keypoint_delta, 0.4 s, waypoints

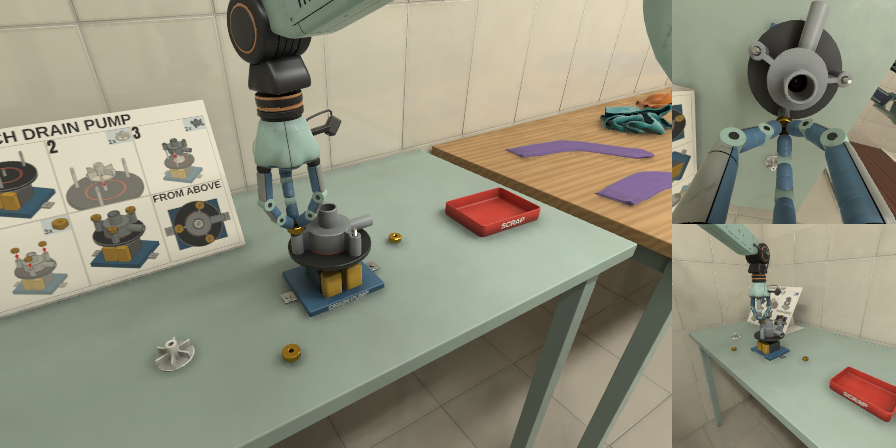R -75 272 490, 1 100 0, 25 0 -97, 8, tips 0 -12 147, 10 6 147, -10 6 146. Camera 422, -2 51 86, 100 5 0

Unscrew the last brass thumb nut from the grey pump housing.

R499497500497499504505499497t500499501i500500501m500503501
